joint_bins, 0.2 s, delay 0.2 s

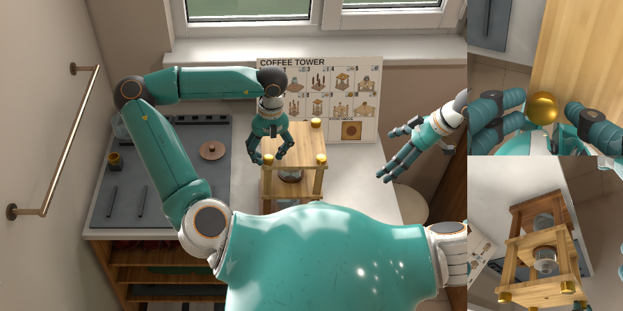R joints 61 86 -21 131 -61 76 79, 328 -171 1133, 14 53 -84, -97 24 0, 126, tips 0 -75 146, 12 74 147, -12 74 147. L joints 114 65 -77 123 -61 88 7, 321 124 1107, -3 0 -100, 26 -97 -1, 33, tips 0 26 146, 12 -25 147, -12 -25 146. Torso joints 484. Base. Camera -471 95 1971, 67 10 -74, 11 -99 -4

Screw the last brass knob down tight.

128 128 128 128 128 128 128 255 128 128 128 128 128 128 128 128 128 138 132 116 130 130 119 215 68 128 128 128 128 128 128 128 128 128 128 128 128 128
